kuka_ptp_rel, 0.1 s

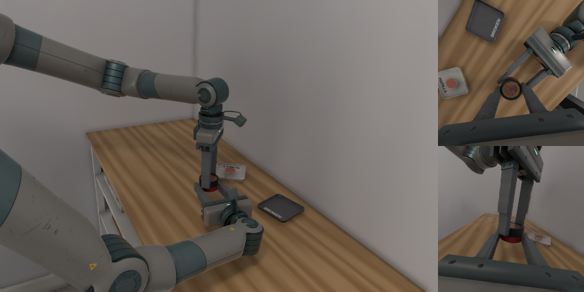R joints 29 -3 -16 53 -85 72 -99, 641 130 892, 6 100 -4, 100 -6 0, 56. L joints 62 25 -71 88 64 -95 -161, 640 123 922, 0 0 -100, -63 -78 0, 57. Torso joints 830. Base. Camera 255 -688 1433, 41 81 -41, 90 -43 5

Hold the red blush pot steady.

R: GRIP(46.4)
L: GRIP(46.7)
